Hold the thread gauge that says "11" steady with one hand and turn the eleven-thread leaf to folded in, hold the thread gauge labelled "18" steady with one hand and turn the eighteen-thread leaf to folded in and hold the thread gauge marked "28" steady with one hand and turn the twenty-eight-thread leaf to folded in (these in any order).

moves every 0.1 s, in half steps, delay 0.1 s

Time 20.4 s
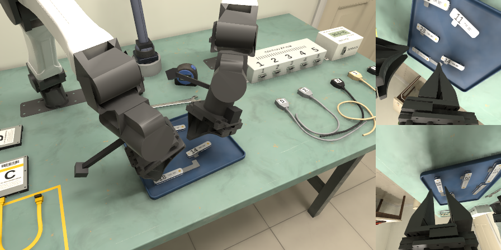C545 R480617329543588519460500592029 L498612349475593474570536562000

R486550502501500506500 L493532492
R489544501 L495530491
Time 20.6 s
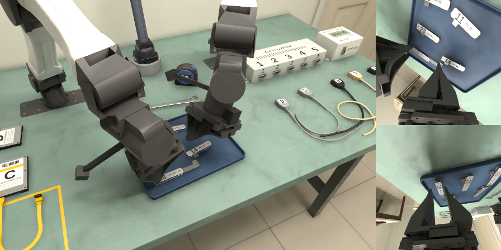C545 R480619330543588519460500592029 L498613349475593474570536562000

R490534500 L494524488
R493524499
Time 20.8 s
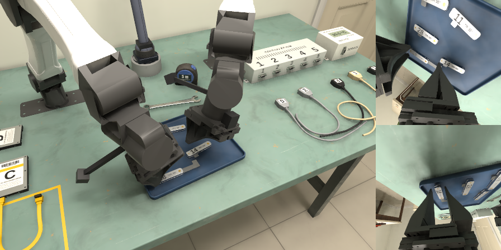C545 R479622330542589519460499592029 L497617349475594476570534562000

L496504489496500499500
hold
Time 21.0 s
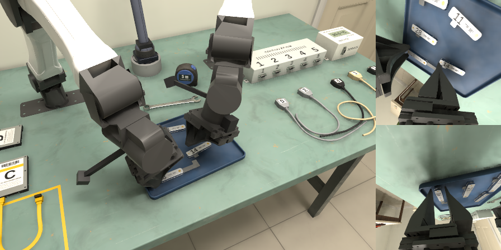C545 R479623330542589519460499592029 L497617349475594476570534562000

R494516501500500503471
hold
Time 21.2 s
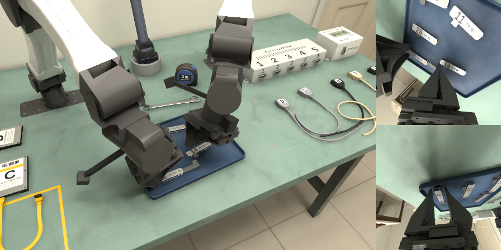C545 R479623330542589519460499592028 L497617348475594475570535562000

R494514498
hold
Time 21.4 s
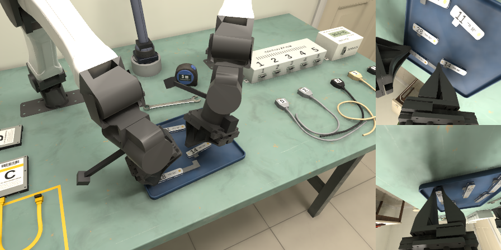C545 R479623330542589519460500592014 L497617348475594475570535562000

R496508499 L498504496
R498484496497500500500 L501512496
R501460493494500498500 L504520495
